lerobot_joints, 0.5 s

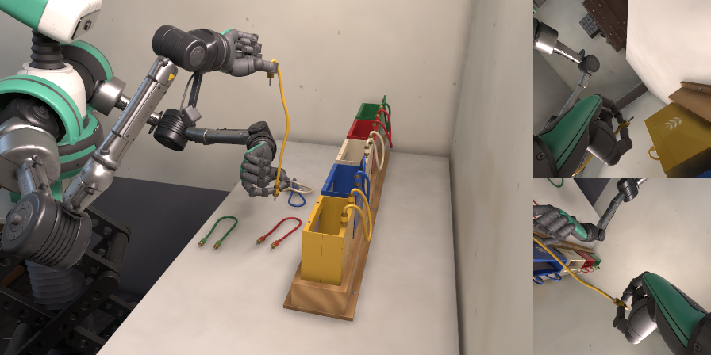R joints 50 67 -1 112 110 -63 -105, 513 -264 440, 96 21 -17, -23 96 -14, 0, tips 19 35 106, 19 56 107, 6 45 63, -10 43 56, -22 42 51. L joints 61 1 -55 69 116 -48 -159, 521 -260 194, 51 -86 -5, 86 51 4, 0, tips 21 -36 106, 20 -57 107, 7 -45 63, -10 -43 56, -22 -42 51. Torso joints 247. Base. Camera 388 -1156 641, 11 90 -42, 99 -12 -1
{"right_j1.pos": 50.4, "right_j2.pos": 66.8, "right_j3.pos": -0.6, "right_j4.pos": 111.6, "right_j5.pos": 109.9, "right_j6.pos": -62.9, "right_j7.pos": -105.0, "right_grip.pos": 0, "right_thumb_x.pos": 18.5, "right_thumb_y.pos": 35.3, "right_thumb_z.pos": 106.4, "right_index_x.pos": 18.6, "right_index_y.pos": 55.8, "right_index_z.pos": 107.5, "right_middle_x.pos": 6.3, "right_middle_y.pos": 45.4, "right_middle_z.pos": 62.9, "right_ring_x.pos": -9.9, "right_ring_y.pos": 42.9, "right_ring_z.pos": 55.8, "right_little_x.pos": -21.9, "right_little_y.pos": 41.5, "right_little_z.pos": 50.6, "left_j1.pos": 61.3, "left_j2.pos": 0.6, "left_j3.pos": -54.8, "left_j4.pos": 69.1, "left_j5.pos": 116.1, "left_j6.pos": -47.9, "left_j7.pos": -159.1, "left_grip.pos": 0, "left_thumb_x.pos": 21.1, "left_thumb_y.pos": -36.0, "left_thumb_z.pos": 105.9, "left_index_x.pos": 20.0, "left_index_y.pos": -56.5, "left_index_z.pos": 107.4, "left_middle_x.pos": 6.7, "left_middle_y.pos": -45.2, "left_middle_z.pos": 63.0, "left_ring_x.pos": -9.9, "left_ring_y.pos": -42.6, "left_ring_z.pos": 55.8, "left_little_x.pos": -21.8, "left_little_y.pos": -41.7, "left_little_z.pos": 50.7, "t1.pos": 247.4, "forward.pos": 0.0, "left.pos": 0.0, "turn_left.pos": 0.0}

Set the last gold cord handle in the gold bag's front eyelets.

{"right_j1.pos": 32.7, "right_j2.pos": 67.4, "right_j3.pos": 10.6, "right_j4.pos": 112.1, "right_j5.pos": 97.9, "right_j6.pos": -51.4, "right_j7.pos": -102.2, "right_grip.pos": 0, "right_thumb_x.pos": 18.5, "right_thumb_y.pos": 48.3, "right_thumb_z.pos": 100.4, "right_index_x.pos": 21.6, "right_index_y.pos": 41.8, "right_index_z.pos": 97.5, "right_middle_x.pos": 6.3, "right_middle_y.pos": 45.5, "right_middle_z.pos": 62.9, "right_ring_x.pos": -10.0, "right_ring_y.pos": 43.1, "right_ring_z.pos": 55.6, "right_little_x.pos": -21.5, "right_little_y.pos": 41.9, "right_little_z.pos": 51.1, "left_j1.pos": 60.8, "left_j2.pos": -1.5, "left_j3.pos": -55.8, "left_j4.pos": 70.7, "left_j5.pos": 111.0, "left_j6.pos": -29.7, "left_j7.pos": -154.0, "left_grip.pos": 0, "left_thumb_x.pos": 21.5, "left_thumb_y.pos": -48.0, "left_thumb_z.pos": 99.0, "left_index_x.pos": 21.6, "left_index_y.pos": -43.0, "left_index_z.pos": 97.5, "left_middle_x.pos": 6.8, "left_middle_y.pos": -44.4, "left_middle_z.pos": 63.8, "left_ring_x.pos": -10.0, "left_ring_y.pos": -42.8, "left_ring_z.pos": 55.8, "left_little_x.pos": -21.4, "left_little_y.pos": -41.7, "left_little_z.pos": 50.6, "t1.pos": 248.1, "forward.pos": 0.0, "left.pos": -0.1, "turn_left.pos": 0.0}
